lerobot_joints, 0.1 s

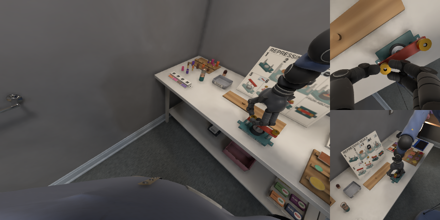R joints -41 129 39 132 -64 15 -35, 565 -330 76, 0 0 -100, -96 -29 0, 16, tips 0 -22 158, 15 17 160, -15 16 159. Torso joints 534. Base. Camera 128 15 544, 61 17 -77, 27 -96 -1
{"j1.pos": -40.6, "j2.pos": 129.4, "j3.pos": 39.1, "j4.pos": 132.3, "j5.pos": -64.1, "j6.pos": 15.1, "j7.pos": -35.1, "grip.pos": 11, "thumb_x.pos": 0.0, "thumb_y.pos": -22.2, "thumb_z.pos": 157.9, "index_x.pos": 15.2, "index_y.pos": 16.9, "index_z.pos": 159.6, "middle_x.pos": -15.2, "middle_y.pos": 16.3, "middle_z.pos": 159.5, "t1.pos": 533.9, "forward.pos": 0.0, "left.pos": 0.0, "turn_left.pos": 0.0}

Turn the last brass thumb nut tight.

{"j1.pos": -40.0, "j2.pos": 129.7, "j3.pos": 38.3, "j4.pos": 132.4, "j5.pos": -63.5, "j6.pos": 15.2, "j7.pos": -11.2, "grip.pos": 1, "thumb_x.pos": 0.0, "thumb_y.pos": -14.0, "thumb_z.pos": 154.6, "index_x.pos": 15.2, "index_y.pos": 12.1, "index_z.pos": 157.3, "middle_x.pos": -15.2, "middle_y.pos": 11.5, "middle_z.pos": 157.0, "t1.pos": 533.7, "forward.pos": 0.0, "left.pos": 0.0, "turn_left.pos": 0.0}
